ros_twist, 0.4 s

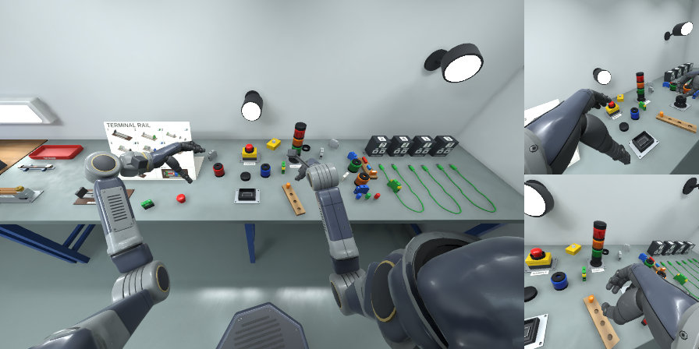R 537 -286 1000, 38 22 -90, 65 -76 9, 26, tips 16 28 123, 23 68 125, 6 69 125, -10 40 65, -21 39 59. L 588 94 1101, 3 -61 -79, -81 45 -37, 96, tips 15 12 123, 21 -106 124, 4 -106 125, -13 -107 122, -28 -104 102. Base. Camera 112 -20 1518, 66 -17 -73, -25 -97 0

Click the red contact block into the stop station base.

right_twist: {linear: {x: -0.076, y: -0.198, z: -0.038}, angular: {x: -0.07, y: 0.06, z: 0.70}}
right_gripper: {position: 0.034}
right_thumb: {thumb_x: -0.002, thumb_y: -0.013, thumb_z: 0.003}
right_index: {index_x: 0.001, index_y: 0.007, index_z: 0.003}
right_middle: {middle_x: 0.000, middle_y: 0.006, middle_z: 0.002}
right_ring: {ring_x: 0.000, ring_y: 0.000, ring_z: 0.000}
right_little: {little_x: 0.000, little_y: 0.000, little_z: 0.000}
left_twist: {linear: {x: 0.000, y: -0.001, z: 0.000}, angular: {x: 0.00, y: 0.00, z: 0.00}}
left_gripper: {position: 0.096}
left_thumb: {thumb_x: 0.000, thumb_y: 0.000, thumb_z: 0.000}
left_index: {index_x: 0.000, index_y: 0.000, index_z: 0.000}
left_middle: {middle_x: 0.000, middle_y: 0.000, middle_z: 0.000}
left_ring: {ring_x: 0.000, ring_y: 0.000, ring_z: 0.000}
left_little: {little_x: 0.000, little_y: 0.000, little_z: 0.000}
cmd_vel: {linear: {x: 0.000, y: 0.000}, angular: {z: 0.000}}
